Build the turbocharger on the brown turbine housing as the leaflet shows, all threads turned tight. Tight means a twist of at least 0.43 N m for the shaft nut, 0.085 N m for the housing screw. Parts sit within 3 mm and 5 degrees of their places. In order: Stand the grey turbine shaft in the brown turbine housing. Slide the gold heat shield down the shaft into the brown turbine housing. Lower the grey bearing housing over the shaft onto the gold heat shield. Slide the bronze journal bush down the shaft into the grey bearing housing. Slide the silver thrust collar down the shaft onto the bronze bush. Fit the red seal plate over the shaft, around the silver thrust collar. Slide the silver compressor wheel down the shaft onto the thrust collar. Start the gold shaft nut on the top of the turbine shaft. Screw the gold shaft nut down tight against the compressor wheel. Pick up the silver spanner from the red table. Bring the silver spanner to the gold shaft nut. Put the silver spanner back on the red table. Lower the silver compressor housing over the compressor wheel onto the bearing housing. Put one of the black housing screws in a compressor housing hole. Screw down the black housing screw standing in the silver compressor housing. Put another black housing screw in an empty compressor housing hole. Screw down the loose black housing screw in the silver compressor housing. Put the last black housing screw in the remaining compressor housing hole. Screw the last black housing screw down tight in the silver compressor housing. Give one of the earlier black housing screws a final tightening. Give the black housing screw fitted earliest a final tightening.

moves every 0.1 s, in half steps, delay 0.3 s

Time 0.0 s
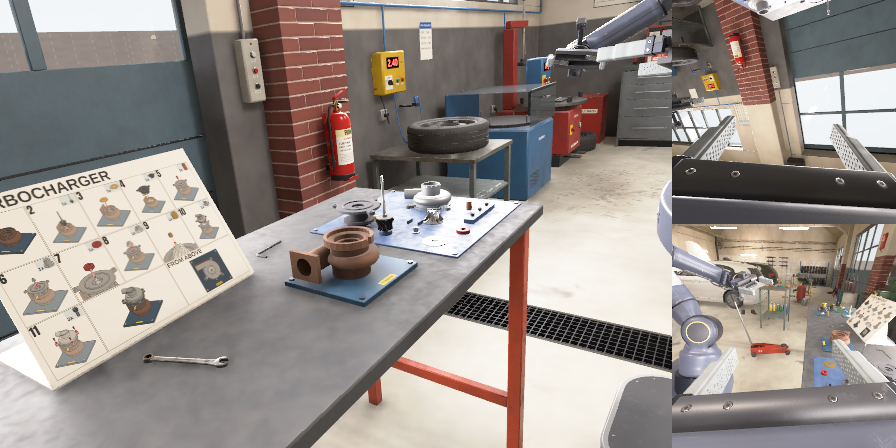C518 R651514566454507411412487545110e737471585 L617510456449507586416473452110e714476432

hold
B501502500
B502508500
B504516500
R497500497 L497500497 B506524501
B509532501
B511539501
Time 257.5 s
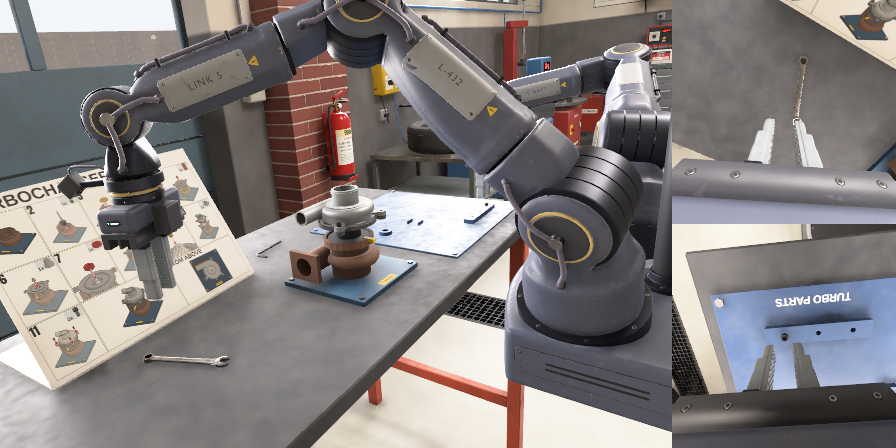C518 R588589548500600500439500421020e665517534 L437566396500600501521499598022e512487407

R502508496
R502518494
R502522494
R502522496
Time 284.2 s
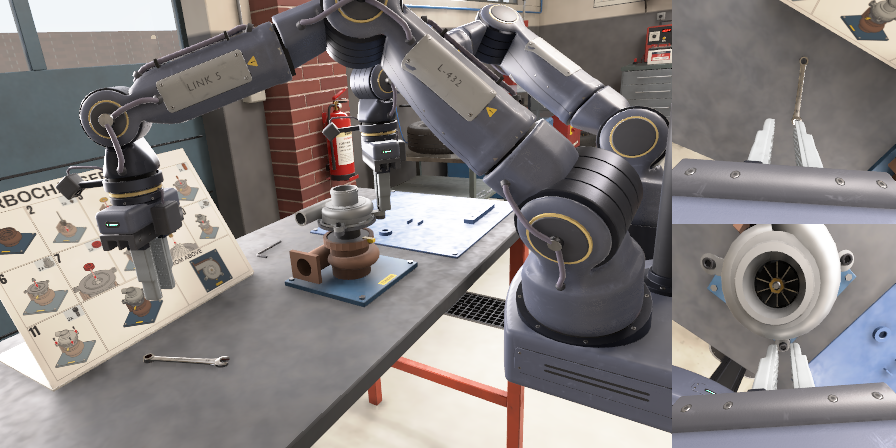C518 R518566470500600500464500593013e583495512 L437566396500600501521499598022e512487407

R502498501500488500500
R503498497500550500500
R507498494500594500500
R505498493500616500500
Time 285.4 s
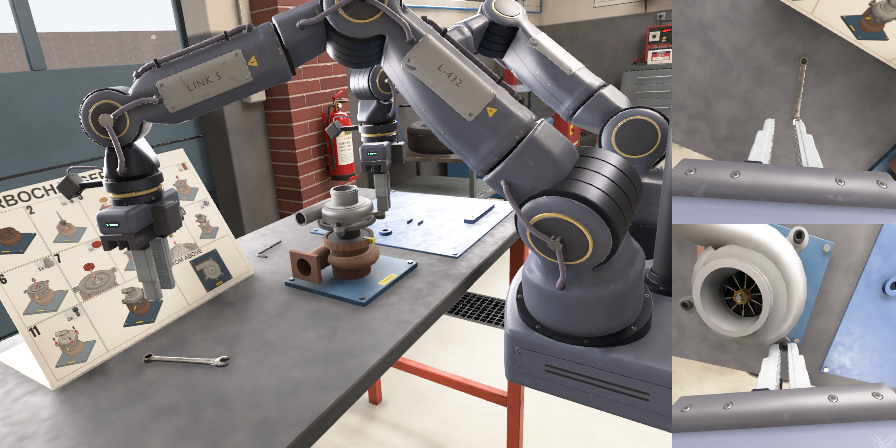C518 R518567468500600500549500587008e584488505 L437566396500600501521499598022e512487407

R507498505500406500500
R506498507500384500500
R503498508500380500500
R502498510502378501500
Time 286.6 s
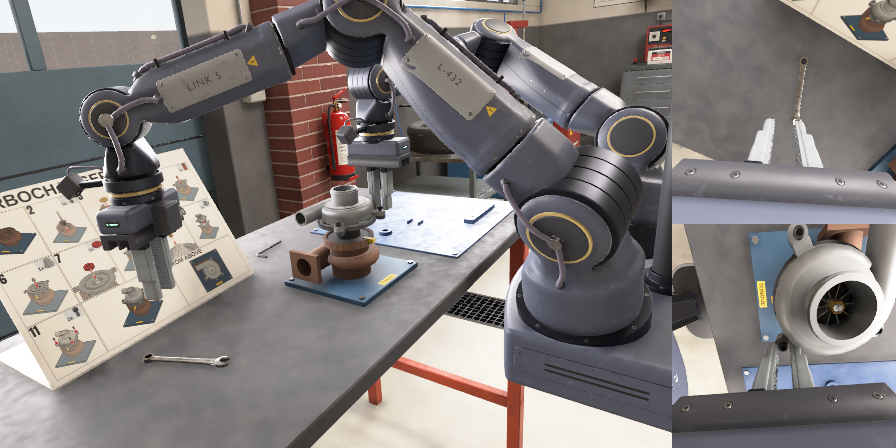C518 R518567471500600500416500554013e582499515 L437566396500600501521499598022e512487407

R503500499500520500500
R505500498500556500500
R507500494500594500500e505482487
R506500492500614500500e505478483
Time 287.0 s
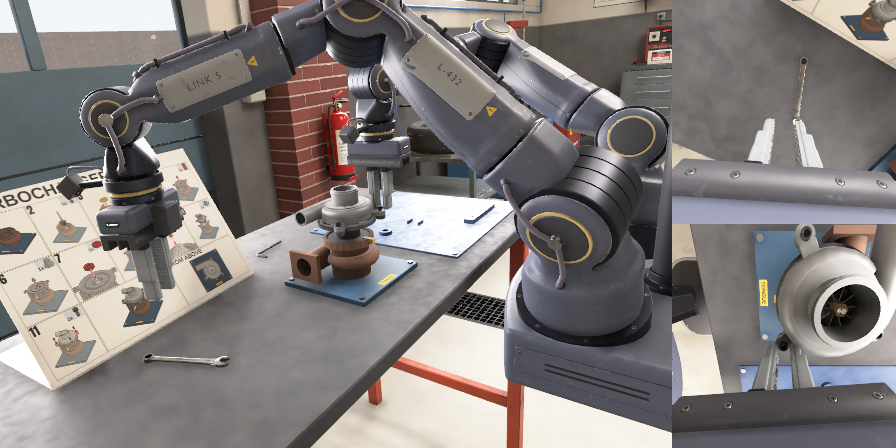C518 R518567471500600500417500556012e582498514 L437566396500600501521499598022e512487407

R506498492500622500500
R503498493500620500500
R501498492500622500500
R501498492500622500500
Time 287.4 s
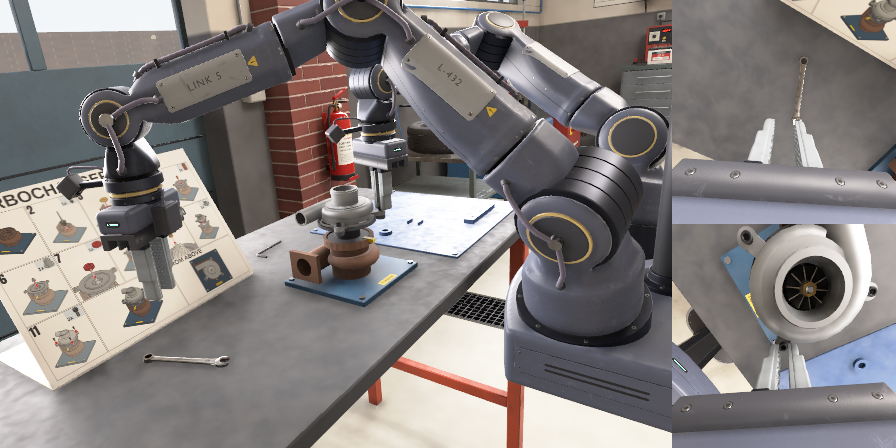C518 R519567470500600500467500595009e584493511 L437566396500600501521499598022e512487407

R499498493500612500505
R500498496500566500500
R503498499500512500500
R505498504501450503500
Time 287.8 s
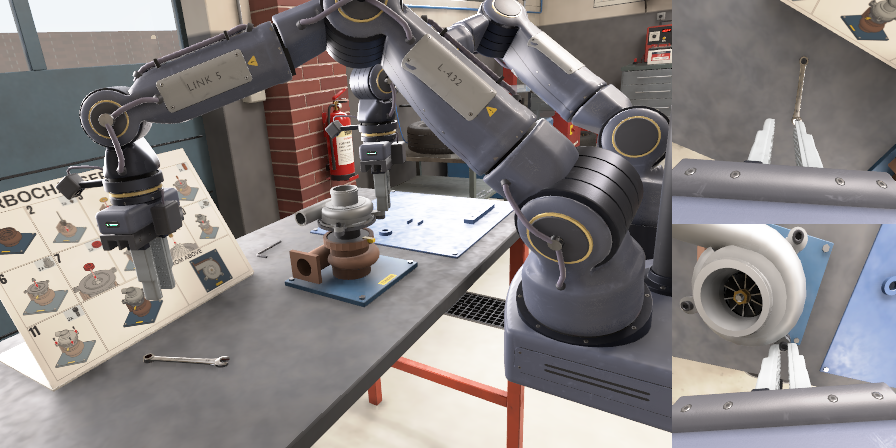C518 R518567468500600500549500587009e584488505 L437566396500600501521499598022e512487407

R506498507501406503500
R506500507500384500500
R503500508500380500500
R501500509500380500500
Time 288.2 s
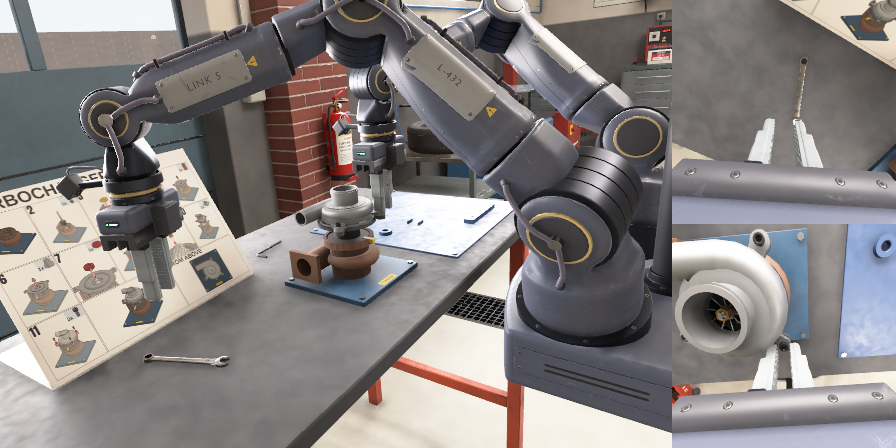C518 R518566468500600500546500589014e585489507 L437566396500600501521499598022e512487407

R501498507500380500500
R500500506500378500500e487540527
R498498506500390500493
R498500504500434500500
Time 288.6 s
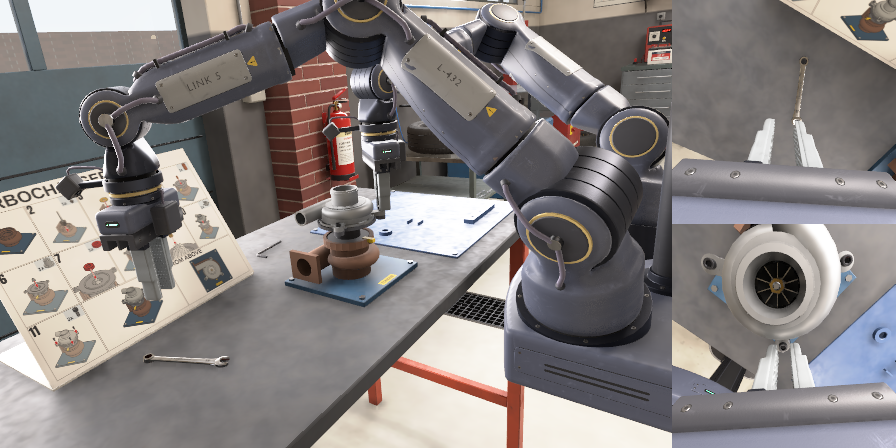C518 R518567470500600500464500593014e583495512 L437566396500600501521499598022e512487407

R502498501500490500500
R505498498500550500500
R506498496500594500500
R507498494500616500500
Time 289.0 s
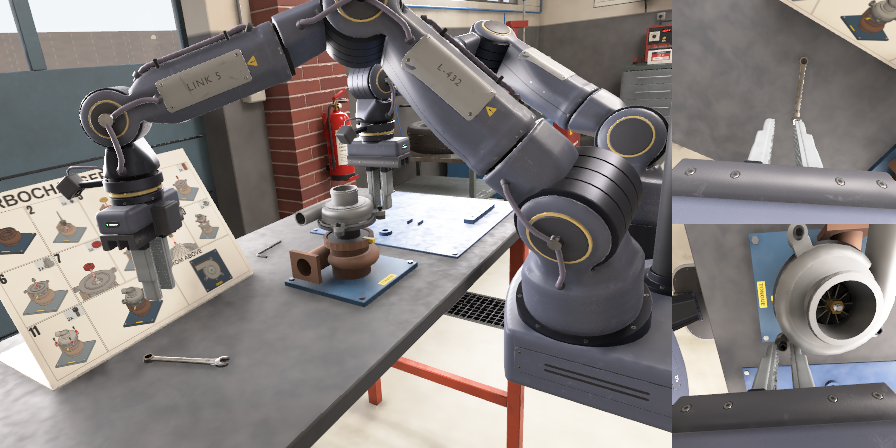C518 R518567471500600500417500556009e582499515 L437566396500600501521499598022e512487407

R505498493500620500497
R503498493500622500500
R503498493502622501500
R501498492502622501500
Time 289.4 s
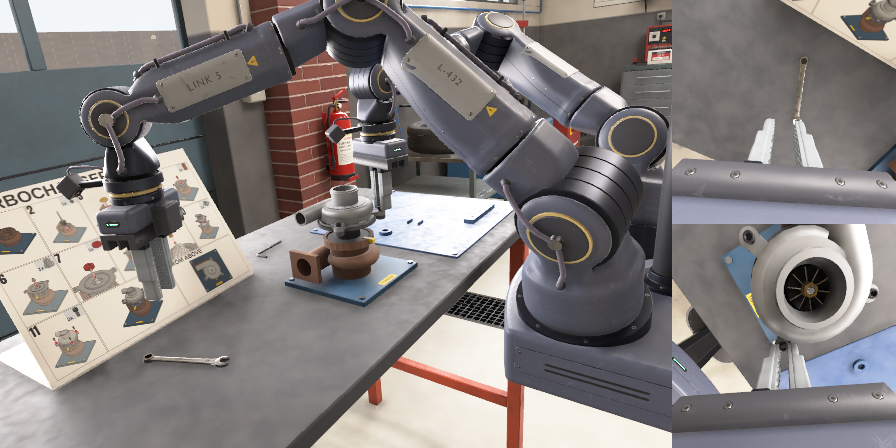C518 R518567470500600500467500594008e584493511 L437566396500600501521499598022e512487407

R500498494500610500505
R502498496500568500500
R503498499500512500500
R505498504500450500500
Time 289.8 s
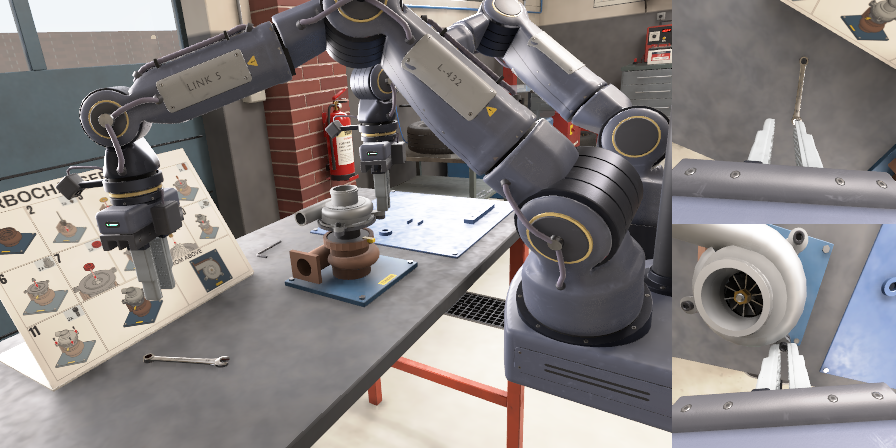C518 R518567468500600500549500587008e585487505 L437566396500600501521499598022e512487407

R506498507500406500500
R506500507500384500500e494532534
R503500508500380500500
R501500507500380500500
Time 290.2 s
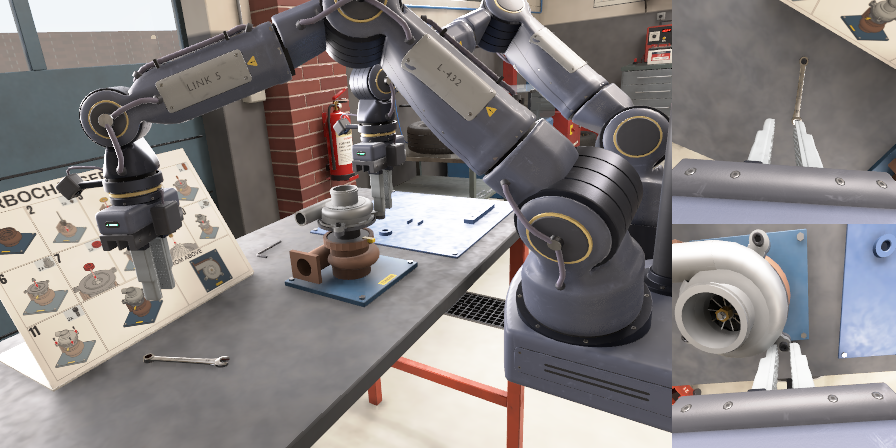C518 R518566468500600500546500589013e585489507 L437566396500600501521499598022e512487407

R501498507500378500500
R500498506499378502500
R497498507499386502500
R498498504500428500500
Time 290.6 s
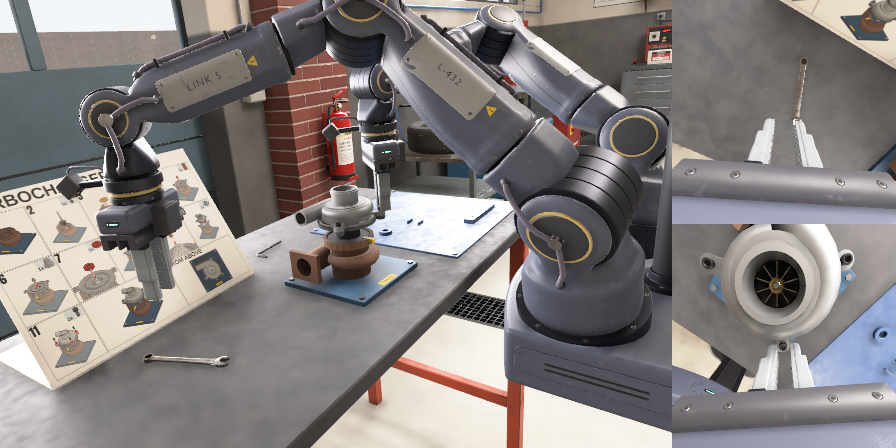C518 R518567470500600500465500594013e583495512 L437566396500600501521499598022e512487407

R502500501500470500500
hold
hold
R502498501500506500493
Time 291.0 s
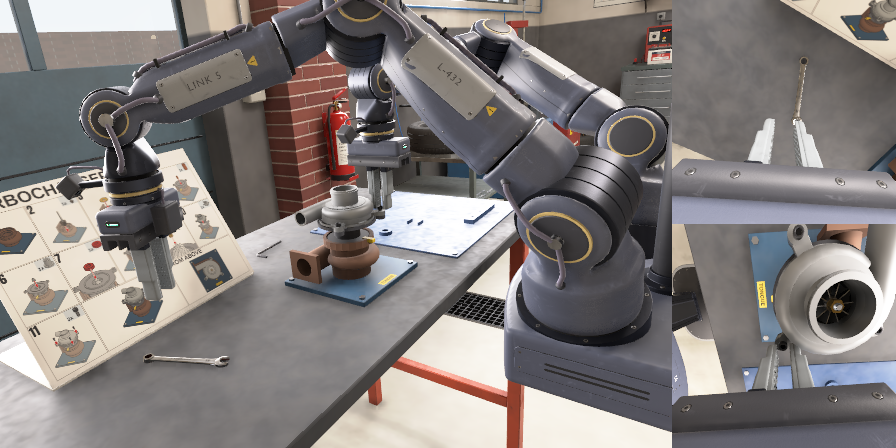C518 R518566471500600500416500554013e582499515 L437566396500600501521499598022e512487407

R503498499500518500500
R505498498500556500500
R507498494500594500500
R507498494500616500500
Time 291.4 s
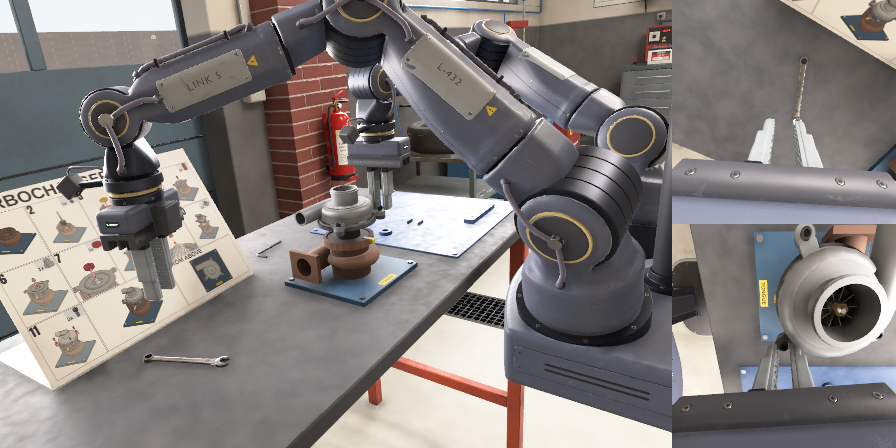C518 R518567471500600500417500556013e582499515 L437566396500600501521499598022e512487407

R505498493500620500500e505476478
R503498493500620500500e503478477
R503498493500620500500
R500498494500622500500
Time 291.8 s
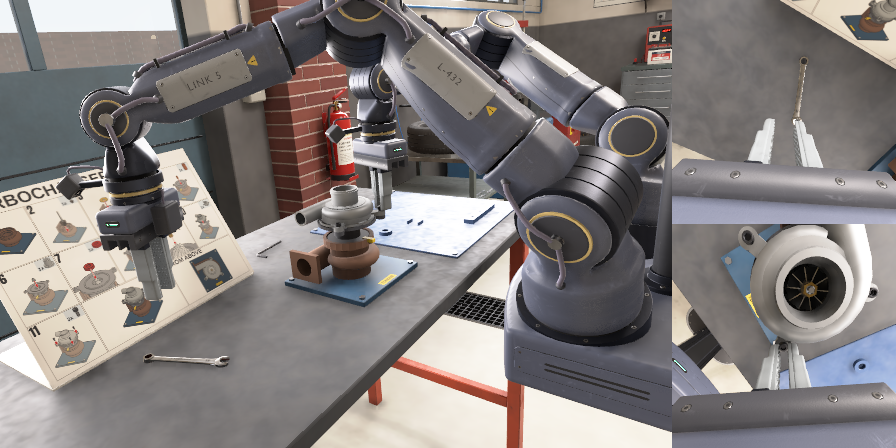C518 R518567470500600500467500595009e584493511 L437566396500600501521499598022e512487407

R500498494500612500505
R502498496500568500500
R503498499500512500500
R505498504500450500500
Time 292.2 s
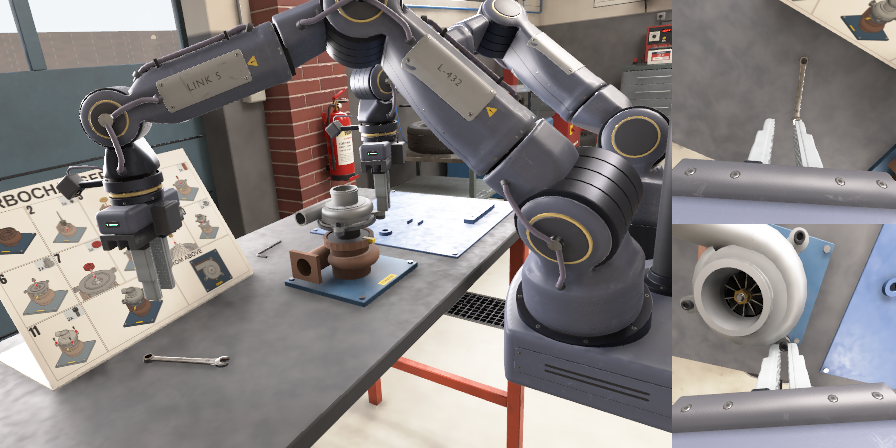C518 R518567468500600500550500587008e585488505 L437566396500600501521499598022e512487407

R506498507500404500500
R505500509500384500500
R503500508500378500500
R501498507501380503500
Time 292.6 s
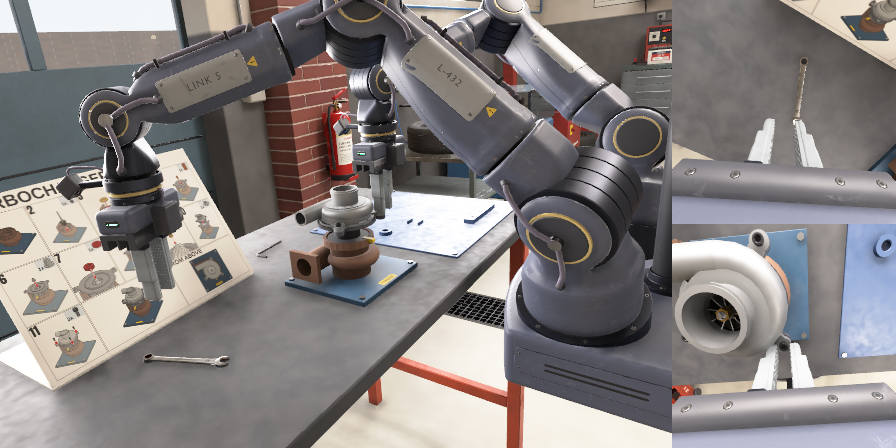C518 R518567468500600500547500588013e584489507 L437566396500600501521499598022e512487407

R501498507499378502500
R500498506500380500500
R498500506500388500493
R499500502500432500500
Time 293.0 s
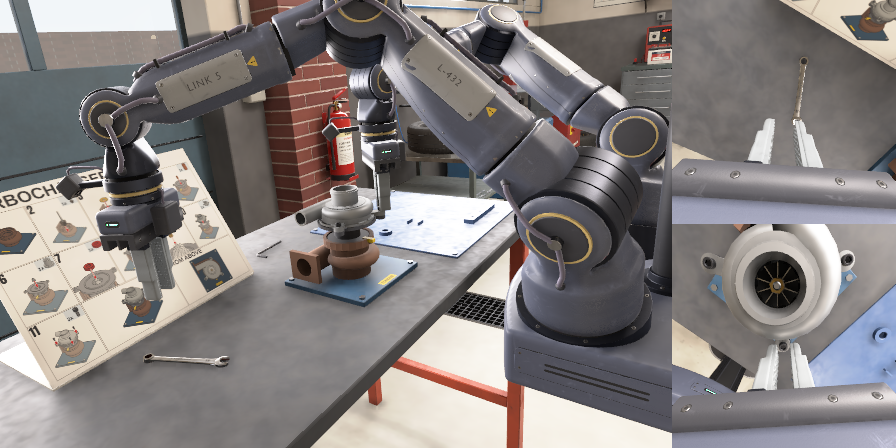C518 R518566470500600500465500594013e584495512 L437566396500600501521499598022e512487407

R502500501500488500500
R505498498500550500500e502492496
R507498494500594500500
R507498494500616500500
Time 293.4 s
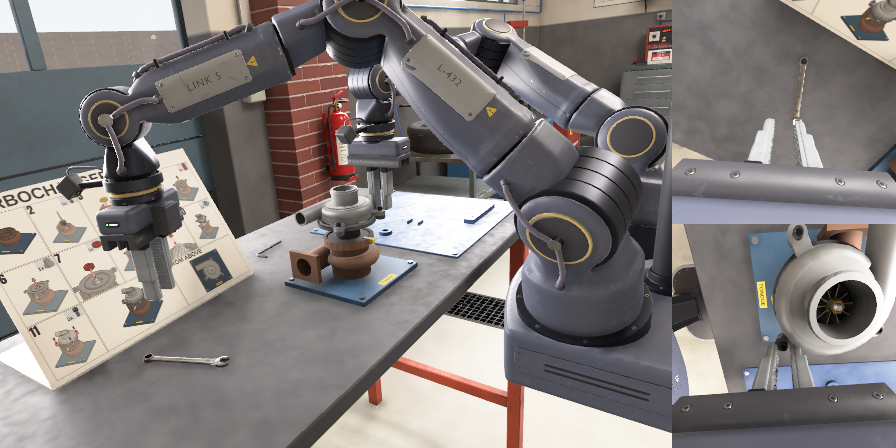C518 R518567471500600500417500556010e582499515 L437566396500600501521499598022e512487407

R505498493500620500500
R503498493500620500500
R501498492500620500500
R500498494500622500500
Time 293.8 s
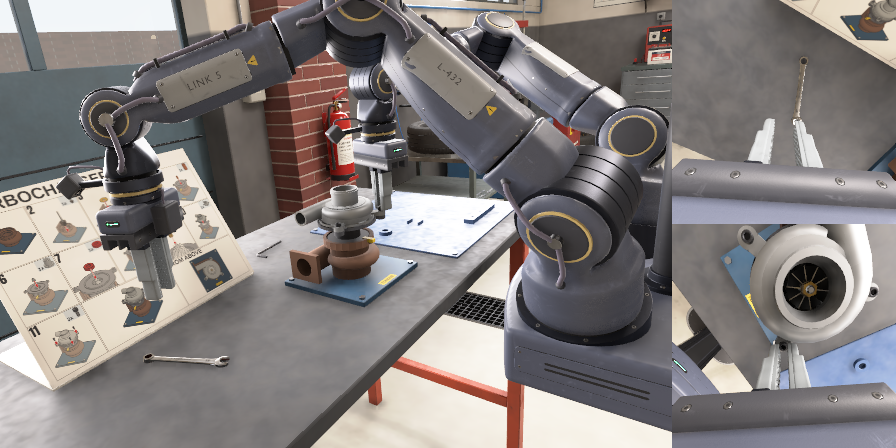C518 R519567470500600500468500595008e584493511 L437566396500600501521499598022e512487407

R499496493502612501505
R499496497502566501500
R502496501500512500500
R505496504500450500500
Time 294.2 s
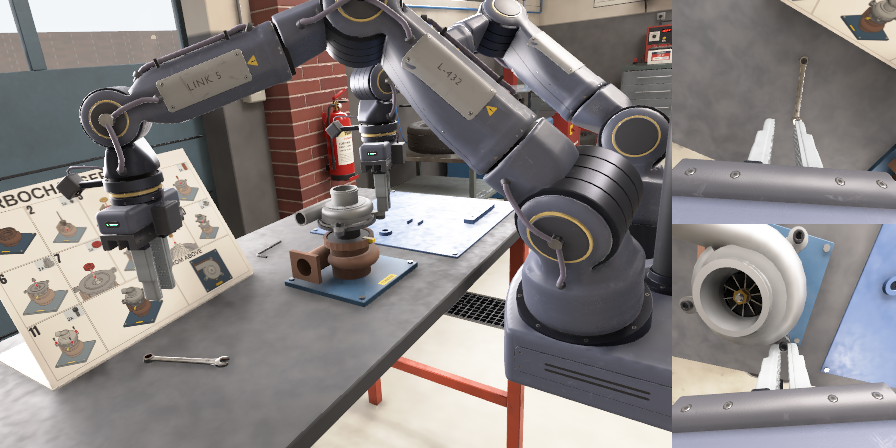C518 R518567468500600499549500587008e584488505 L437566396500600501521499598022e512487407

R506498507500406500500e497526529
R506500507500384500500e495534533
R503500508500380500500
R501498507499378502500
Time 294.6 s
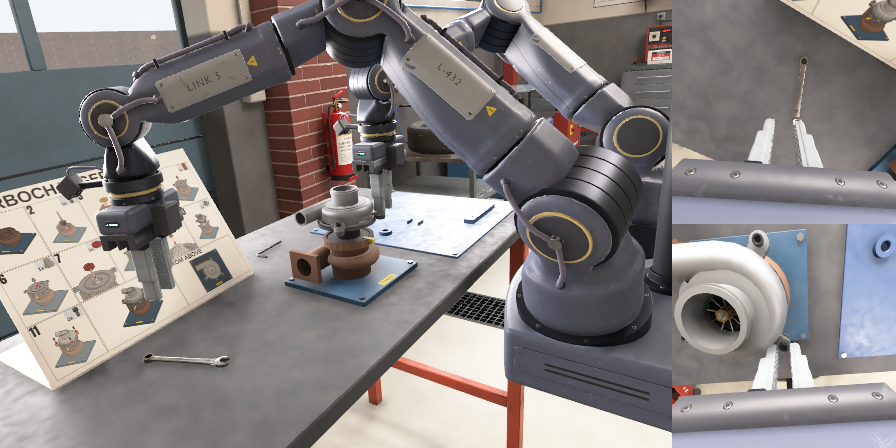C518 R518566468500600500547500589013e584489507 L437566396500600501521499598022e512487407

R501498507500378500500
R500500506500378500500
R498500506500386500500
R498500504500426500500
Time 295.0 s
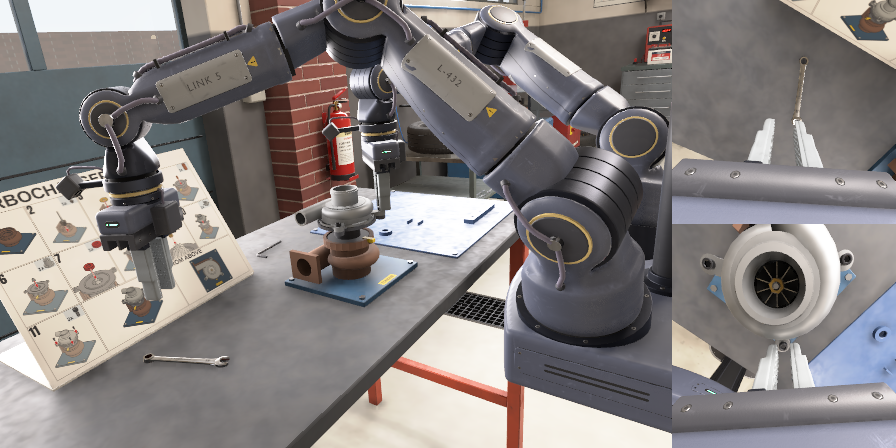C518 R518566470500600500465500594013e583495513 L437566396500600501521499598022e512487407

R502498501500468500500
hold
hold
R502500501500508500493
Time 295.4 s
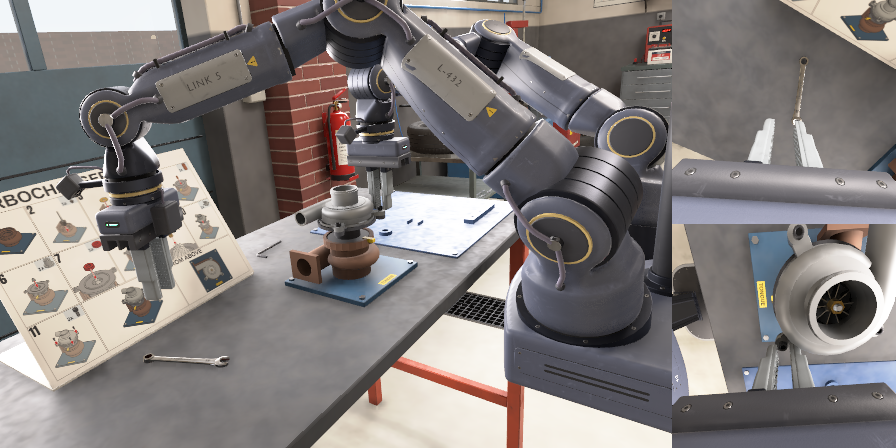C518 R518567471500600500416500554013e582499515 L437566396500600501521499598022e512487407

R502500501500520500500
R505498498499556502500
R509498495499594502500
R508498492500616500500
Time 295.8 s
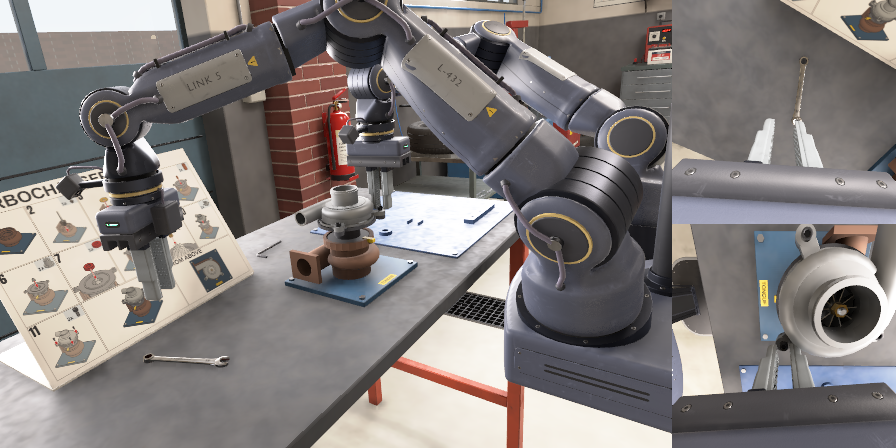C518 R518567471500600500417500556013e582499515 L437566396500600501521499598022e512487407

R505498493501622498500e502476479
R503498493500620500500
R503498493500620500500
R501498492500622500500
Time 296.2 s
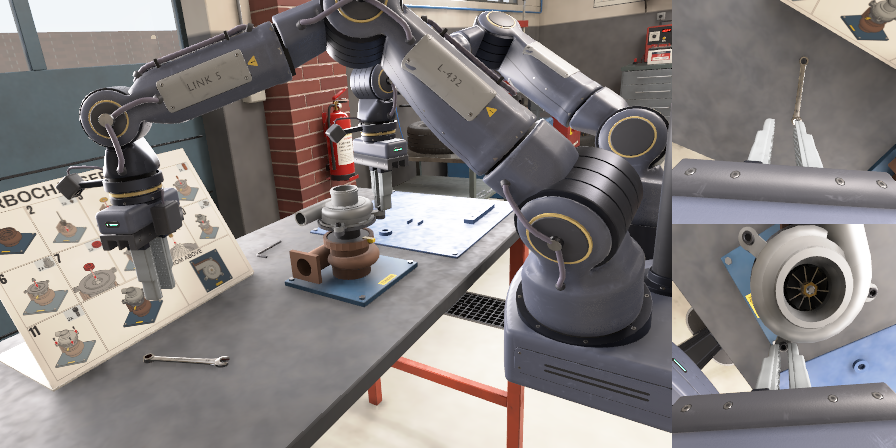C518 R518567470500600500468500595008e584493511 L437566396500600501521499598022e512487407

R500498494500612500505
R502498496500566500500
R503498499500512500500
R505498504500450500500
